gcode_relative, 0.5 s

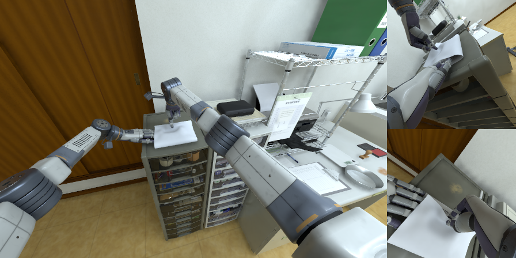R 756 -71 1105, -26 1 -97, 96 -3 -26, 0, tips 14 42 125, 18 51 126, 6 45 63, -10 43 56, -22 42 51. L 722 86 1012, 6 -26 -96, -21 94 -27, 30, tips 55 -104 75, 27 -144 96, 4 -153 102, -18 -145 97, -40 -124 84. Base. Head -15 36. Camera 133 -23 1524, 78 -21 -59, -26 -97 0

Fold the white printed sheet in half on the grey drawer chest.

T1 G91 G1 X1.0 Y0.6 Z-1.1 A0.0 B0.0 C0.0 S0.2
T2 G91 G1 X0.0 Y0.0 Z0.0 A0.0 B0.0 C0.0 S15.2
